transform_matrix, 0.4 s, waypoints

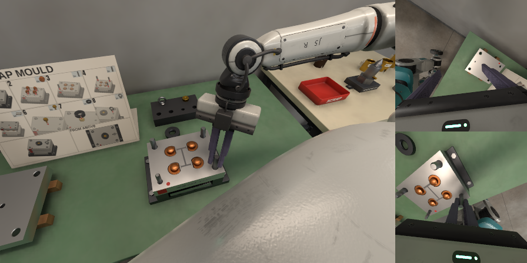R 295 -213 131, -16 25 -96, -84 -54 1, 15. L 370 330 271, 0 0 -100, 93 36 0, 128. Base. Head -34 50. Camera 133 -43 526, 53 -36 -77, -56 -83 0
right matrix: 0.514 -0.842 -0.164 0.295 -0.806 -0.539 0.245 -0.213 -0.295 0.006 -0.955 0.131; gripper: 0.015
left matrix: -0.363 0.932 0.004 0.370 0.932 0.363 0.000 0.330 -0.002 0.003 -1.000 0.271; gripper: 0.128
base: 0.000 0.000 0.000
head: -0.598 0.880

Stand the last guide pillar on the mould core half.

right matrix: 0.514 -0.842 -0.162 0.295 -0.806 -0.539 0.246 -0.213 -0.294 0.004 -0.956 0.114; gripper: 0.000
head: -0.596 0.880
